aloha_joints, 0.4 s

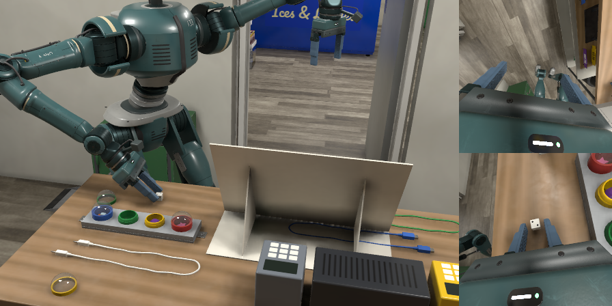R joints 93 87 -132 121 -111 13 -1, 394 -297 799, 53 45 -71, 65 -76 0, 35. L joints 126 45 -113 82 -66 97 -147, 499 290 1095, 0 0 -100, 0 -100 0, 110. Torso joints 351. Base. Camera 1387 -963 1492, -65 62 -43, 69 73 1
[2.202, 0.791, -1.971, 1.430, -1.155, 1.700, -2.563, 1.00, 1.623, 1.524, -2.295, 2.112, -1.942, 0.231, -0.024, 0.31, 0.351, 0.000, 0.000, 0.000]

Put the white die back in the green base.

[2.202, 0.791, -1.971, 1.429, -1.155, 1.700, -2.563, 1.00, 1.620, 1.523, -2.295, 2.111, -1.954, 0.224, -0.017, 0.26, 0.351, 0.000, 0.000, 0.000]
